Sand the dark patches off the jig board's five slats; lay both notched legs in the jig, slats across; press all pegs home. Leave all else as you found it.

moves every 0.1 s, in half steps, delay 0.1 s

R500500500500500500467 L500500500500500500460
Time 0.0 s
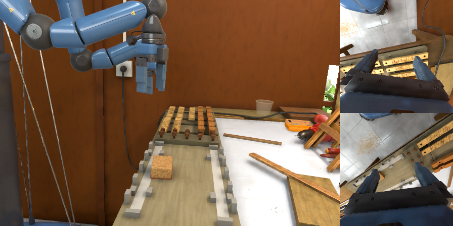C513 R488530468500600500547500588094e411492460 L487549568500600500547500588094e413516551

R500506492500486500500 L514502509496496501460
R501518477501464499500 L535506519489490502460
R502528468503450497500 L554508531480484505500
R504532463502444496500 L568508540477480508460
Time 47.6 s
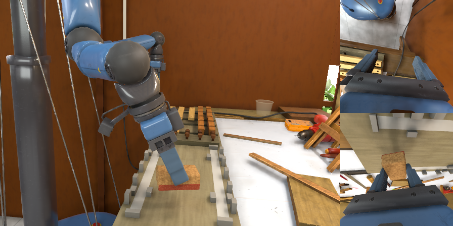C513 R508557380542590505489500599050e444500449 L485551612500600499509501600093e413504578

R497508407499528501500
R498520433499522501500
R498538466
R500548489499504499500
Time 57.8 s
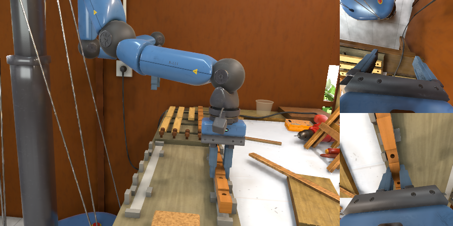C513 R532570410500600497400500509021e466494452 L485551611500600499509501600093e413504578

R500504503
R500502506
R500506506503500500500
R499510501
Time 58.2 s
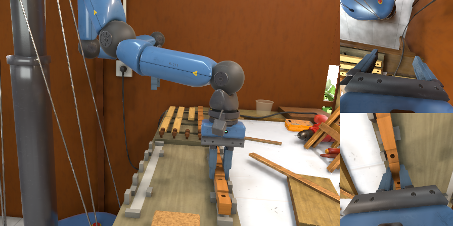C513 R532571411500600497400500509021e466495453 L485551611500600499509501600093e413504578

R499512501503500500500
R499512499503500500500
hold
hold
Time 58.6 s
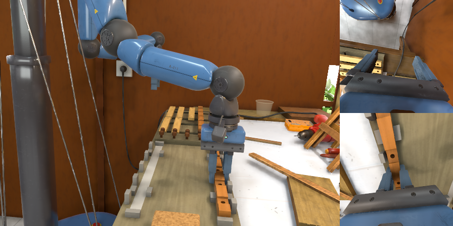C513 R532574410500600500400500509021e467494451 L485551611500600499509501600093e413504578

R499502501
hold
R499502501500500500511
hold
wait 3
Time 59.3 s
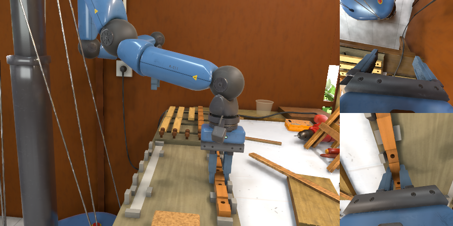C513 R532574411500600500400500509024e467494451 L485551612500600499509501600093e413504578

hold
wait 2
R500470500
R500440503
R501436524
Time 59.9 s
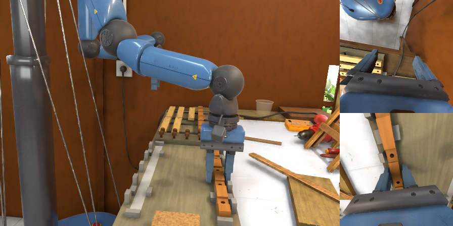C513 R532572411500600500400500509032e466494452 L485551611500600499509501600093e413504578

R501446551
R502468584
R502490613
R502500625
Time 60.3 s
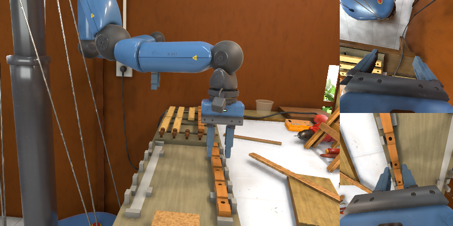C513 R533560421500600500400500509032e461497458 L485551611500600499509501600093e413504578

R503500626
R502500627
R502500627
R502500625
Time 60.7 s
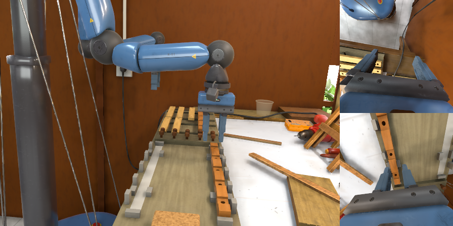C513 R533560449500600499400500509032e455501468 L485551612500600499509501600093e413504578

R503500626
R502502627
R503500626
R503500626
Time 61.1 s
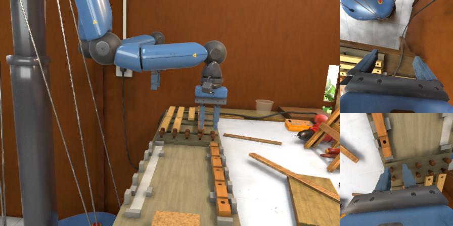C513 R533560477500600499400500509032e453501474 L485551611500600499509501600093e413504578

R503500626
R503500626
R505500627
R503500626
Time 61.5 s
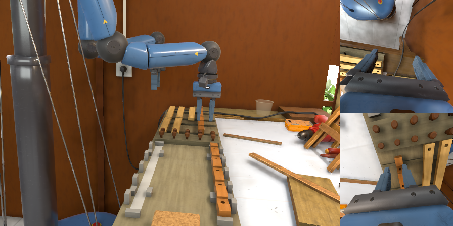C513 R534560505500600499400500509032e458500482 L485551611500600499509501600093e413504578

R503502620
R503508599
R502516569
R500520535
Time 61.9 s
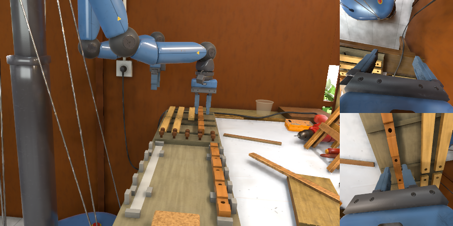C513 R534561530500600499400500509032e465495492 L485551612500600499509501600093e413504578

R501516510
R500508500
hold
R500500500
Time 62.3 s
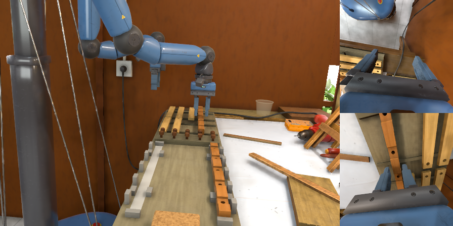C513 R535565535500600500400500509032e467494495 L485551611500600499509501600093e413504578

hold
R500502500
R500514500
R500526500
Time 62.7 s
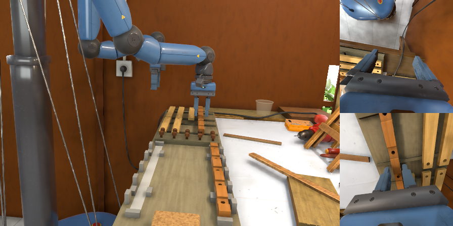C513 R535565535500600500400500509032e467494495 L485551612500600499509501600093e413504578

R500528500
R499524499500500500468
R500516500
hold
